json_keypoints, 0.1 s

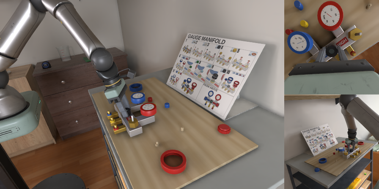R 499 -272 57, 21 -14 -97, -55 -83 0, 38. Camera 349 -864 439, 32 83 -46, 91 -41 -11
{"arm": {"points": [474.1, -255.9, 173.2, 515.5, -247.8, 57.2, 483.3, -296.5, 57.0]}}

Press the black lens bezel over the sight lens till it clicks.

{"arm": {"points": [475.1, -256.5, 173.5, 520.0, -241.3, 57.2, 478.9, -303.4, 57.0]}}
